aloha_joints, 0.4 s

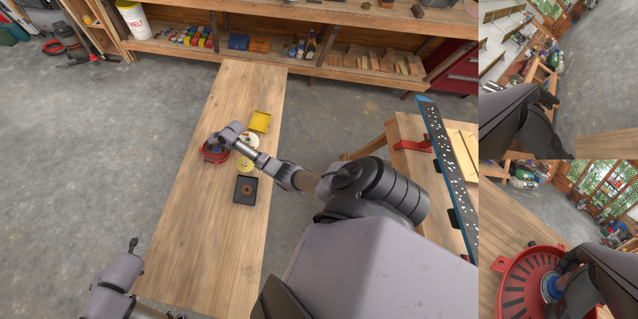R joints 13 15 80 32 -60 -29, 541 -340 21, 0 0 -100, 92 39 0, 51, tips 15 14 124, 23 80 125, 5 79 125, -12 43 56, -28 40 51. L joints 4 4 121 147 99 -150, 451 295 159, -10 21 -97, -69 -72 -9, 96, tips 15 12 123, 26 -105 124, 5 -106 125, -16 -106 122, -40 -102 103. Torso joints 621. Base. Camera 193 -50 831, 23 -34 -91, -83 -55 0
[0.076, 0.075, 2.106, 2.560, 1.731, -2.623, 1.00, 0.015, 0.012, 0.123, 0.026, -0.105, 0.124, 0.005, -0.106, 0.125, -0.016, -0.106, 0.122, -0.040, -0.102, 0.103, 0.224, 0.267, 1.401, 0.563, -1.055, -0.511, 0.53, 0.015, 0.014, 0.124, 0.023, 0.080, 0.125, 0.005, 0.079, 0.125, -0.012, 0.043, 0.056, -0.028, 0.040, 0.051, 0.621, 0.000, 0.000, 0.000]

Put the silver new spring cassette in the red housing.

[0.076, 0.075, 2.106, 2.560, 1.731, -2.623, 1.00, 0.015, 0.012, 0.123, 0.026, -0.105, 0.124, 0.005, -0.106, 0.125, -0.016, -0.106, 0.122, -0.040, -0.102, 0.103, 0.224, 0.265, 1.398, 0.561, -1.052, -0.512, 0.54, 0.015, 0.013, 0.124, 0.023, 0.081, 0.125, 0.005, 0.080, 0.125, -0.012, 0.043, 0.056, -0.028, 0.040, 0.051, 0.621, 0.000, 0.000, 0.000]
